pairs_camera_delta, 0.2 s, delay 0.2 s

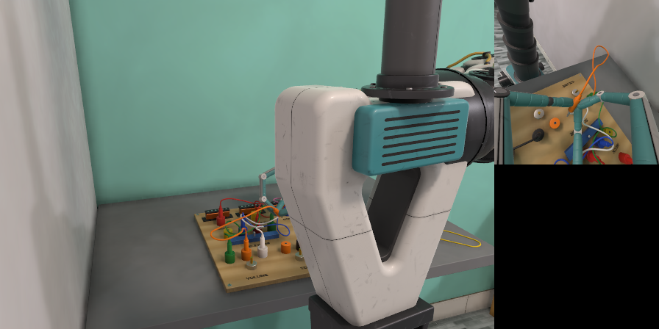R 54 133 904, -47 83 -31, -76 -20 62, 5, tips 0 -12 165, 4 5 165, -5 5 165. Base. Camera 516, -1 -95 -31

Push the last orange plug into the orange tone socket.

position x=+6 y=+55 z=+17 rotation rx=-1.0 ry=+1.6 rz=+1.4 grip=-3 thumb thumb_x=+0 thumb_y=+14 thumb_z=-8 index index_x=-14 index_y=-11 index_z=-10 middle middle_x=+13 middle_y=-10 middle_z=-9 | base forward=+0 left=+0 turn_left=+0.0
